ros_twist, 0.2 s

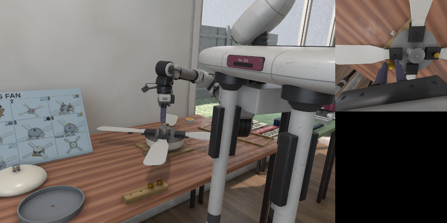R 455 227 176, 0 1 -100, 95 -31 0, 20. Base. Camera -510 637 490, 88 -39 -25, -40 -92 4

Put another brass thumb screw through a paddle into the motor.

twist: {linear: {x: 0.105, y: -0.205, z: -0.005}, angular: {x: 0.00, y: 0.00, z: 0.00}}
gripper: {position: 0.012}
cmd_vel: {linear: {x: 0.000, y: 0.000}, angular: {z: 0.00}}
